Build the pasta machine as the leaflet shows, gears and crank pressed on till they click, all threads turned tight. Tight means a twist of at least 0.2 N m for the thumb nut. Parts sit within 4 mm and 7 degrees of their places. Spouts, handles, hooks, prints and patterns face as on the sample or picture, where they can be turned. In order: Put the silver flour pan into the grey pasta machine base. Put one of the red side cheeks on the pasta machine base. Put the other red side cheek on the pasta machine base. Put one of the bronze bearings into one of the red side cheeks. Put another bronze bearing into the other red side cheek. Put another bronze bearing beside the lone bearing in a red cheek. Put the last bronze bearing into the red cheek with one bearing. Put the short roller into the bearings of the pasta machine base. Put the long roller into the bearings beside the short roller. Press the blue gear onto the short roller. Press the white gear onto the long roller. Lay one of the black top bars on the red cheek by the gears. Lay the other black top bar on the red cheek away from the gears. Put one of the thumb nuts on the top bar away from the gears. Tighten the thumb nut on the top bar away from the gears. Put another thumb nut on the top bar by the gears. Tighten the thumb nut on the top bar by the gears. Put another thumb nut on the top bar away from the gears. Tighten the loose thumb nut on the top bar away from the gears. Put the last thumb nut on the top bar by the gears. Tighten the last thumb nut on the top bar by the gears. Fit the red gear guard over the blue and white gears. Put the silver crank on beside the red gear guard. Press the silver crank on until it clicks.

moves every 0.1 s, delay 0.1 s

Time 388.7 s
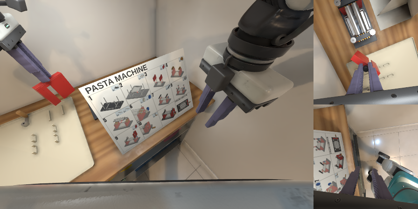C552 R536573291500600500533500406037e610504279 L401571331500600499537499407015e375528265

L538492522500482500500
L537492522500482499500
L537492522501482500500e525489524
L537492522501482500500e528488524
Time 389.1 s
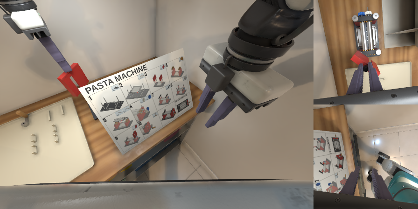C552 R536573291500600500533500406037e610504279 L417568341500600499561500421015e385524278

L537491522501482500500e530490524
L537492522500482500500e533492523
L537492522500482500500e535491520
L537492522501482500500
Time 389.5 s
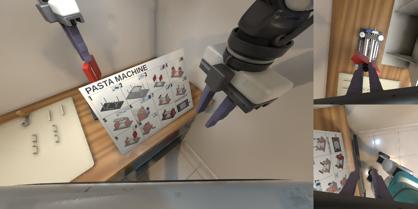C552 R536573291500600500533500406037e610504279 L434564350500600500581500441015e398520288

L537491522501482500500
L537492522501482500500
L536496522501483500500
L532511519501485500500
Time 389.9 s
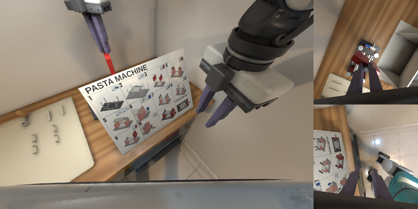C552 R536573291500600500533500406037e610504279 L452560361500600500595500469015e417516297

L525525514501488500500
L513526508501493500500
L503520503
L500510501
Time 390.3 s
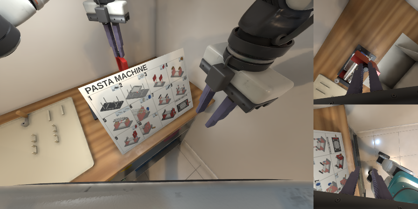C552 R536573291500600500533500406037e610504279 L461569366499600501599501483015e429520301

L500503500
hold
hold
L499502500500500499500
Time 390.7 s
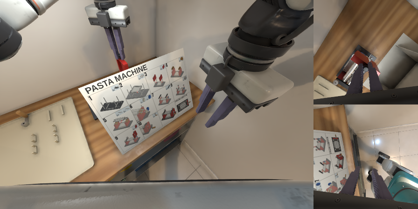C552 R536573291500600500533500406037e610504279 L461571367500600501599501483015e428521301

L499506500
L500509500
L500510500e497502500
L500515500e496503500
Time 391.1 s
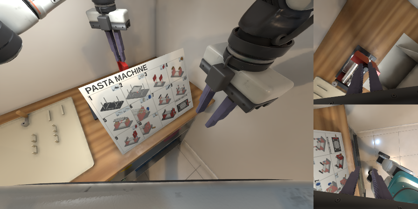C552 R536573291500600500533500406037e610504279 L461574367501600501599500483015e427523301

L500521500
L500527499
L500529500
L500527500
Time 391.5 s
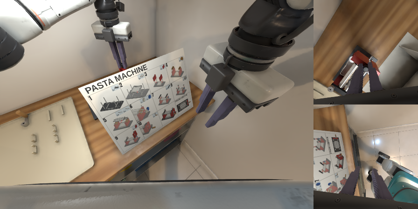C552 R536573291500600500533500406037e610504279 L461584366500600501599500483015e424526301

L500523500
L500516500
L500509500
L500503500
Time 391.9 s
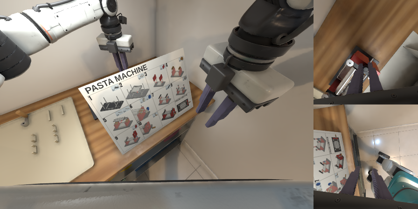C552 R536573291500600500533500406037e610504279 L461593366500600501599500483015e422531302

hold
hold
L500503500500500499500
L500506499
L500508499
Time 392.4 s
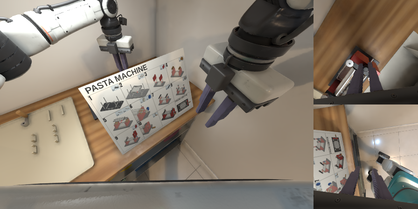C552 R536573291500600500533500406037e610504279 L461594367501600501599499483015e422532302

L500509500
L500509500
L500507500
L500504500
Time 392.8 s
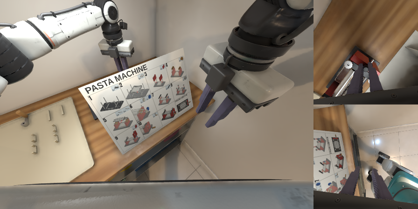C552 R536573291500600500533500406037e610504279 L461598366501600501599499483015e421534302

hold
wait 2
L500500500500500500511
hold
hold
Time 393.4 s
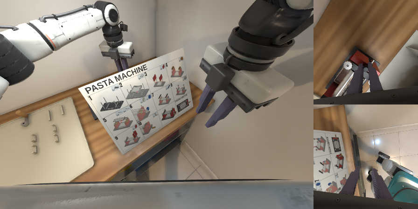C552 R536573291500600500533500406037e610504279 L461599366501600501599499483015e421535302

hold
hold
hold
hold
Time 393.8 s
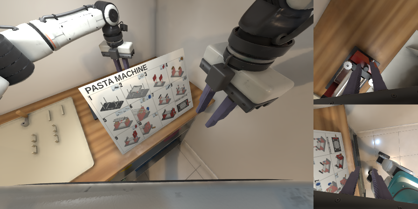C552 R536573291500600500533500406037e610504279 L461599366501600501599499483026e421535302

hold
L500492500
L498483500
L489477497500498500500e491486496
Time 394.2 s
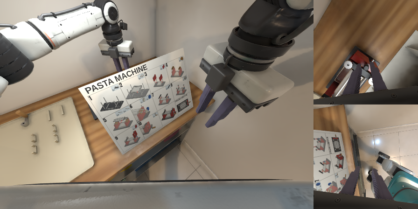C552 R536573291500600500533500406037e610504279 L461598366501600501599499483026e421534302

L477476492500496500509e479484492
L464486487500494500500
L455499484500493500500
L451506483499492500500
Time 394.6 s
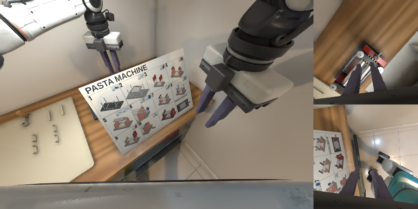C552 R536573291500600500533500406037e610504279 L449590362501600501600499490026e412529298

L451506483499492500500
L452505483499492500500
L451505483499492500500e467501474
L451506483499492500500
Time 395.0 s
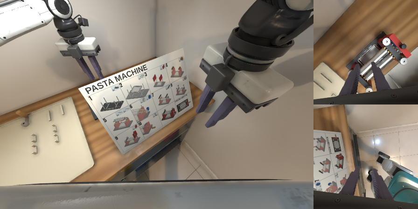C552 R536573291500600500533500406037e610504279 L430592356501600501600499501035e395532289

L451505483500492500500
L451506483500492500500
L451505483499492500500
L452505483499492501500
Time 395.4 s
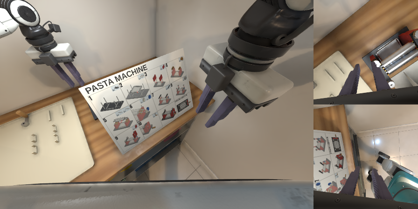C552 R536573291500600500533500406037e610504279 L405595347502600501599498515035e382533277

L452505484500492501500
L451506483500492501500e485501477
L451506483499492500500e488500480
L452505483499492500500e490501482
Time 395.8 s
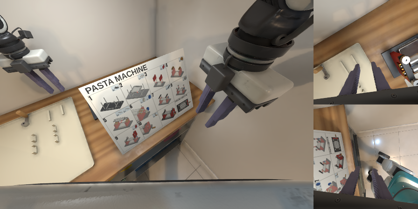C552 R536573291500600500533500406037e610504279 L384597340501600501596499527035e374535266

L451505483500492501500
L451505484500492501500
L451505483500492500500
L451505483500492500500
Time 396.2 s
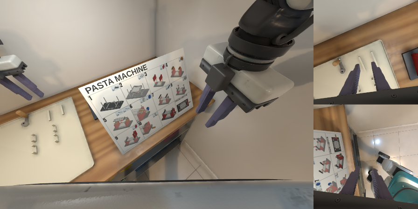C552 R536573291500600500533500406037e610504279 L362599332501600500592499539035e370536258

L451506483500492501500
L454508484500492501500
L459510486500493501500
L473514491499496501500
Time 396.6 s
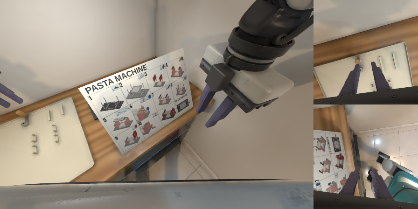C552 R536573291500600500533500406037e610504279 L341602325501600500587499549035e369537255

L489515497
L498509500
hold
L500500500
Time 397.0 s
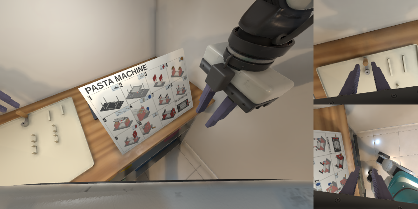C552 R536573291500600500533500406037e610504279 L337607323500600500586500551035e369539256

hold
L500502500
L500507500
L500514500
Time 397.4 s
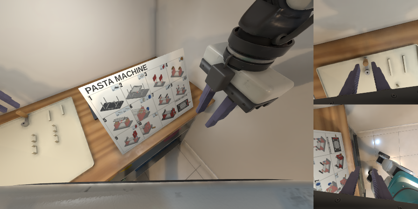C552 R536573291500600500533500406037e610504279 L336607323500600500586500551035e369539256

L499522500e500502500
L499526500
L500521500
L500514500
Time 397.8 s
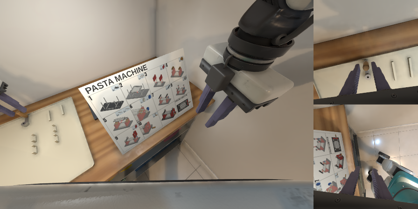C552 R536573291500600500533500406037e610504279 L336617323500600499586500551035e370541257

L500506500501500500500
hold
L500500500
hold
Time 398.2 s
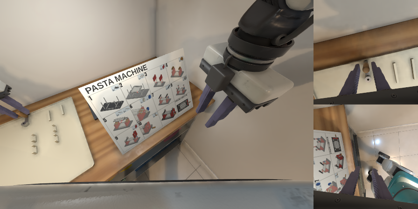C552 R536573291500600500533500406037e610504279 L336620323500600500586500551035e370542256

L500500501500500500465
hold
hold
hold
hold
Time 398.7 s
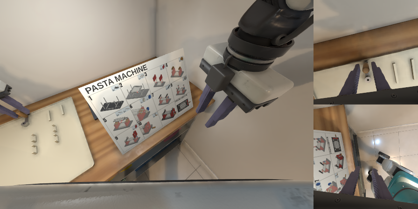C552 R536573291500600500533500406037e610504279 L336620323500600500586500551024e370542257

hold
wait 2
L500491499
L503482499
L514474500
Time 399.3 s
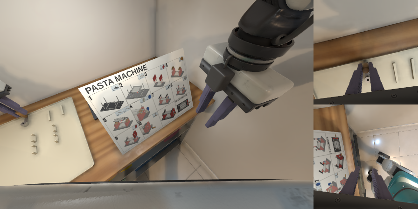C552 R536573291500600500533500406037e610504279 L336618323500600500586500551018e370542256

L527471500
L541479500
L550489500
L554494500
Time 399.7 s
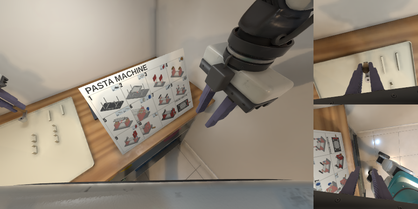C552 R536573291500600500533500406037e610504279 L347608323499600501586500551018e367539250

L555495500
L555495499
Re500500500 L556495500e501496505
L556494500e503495510
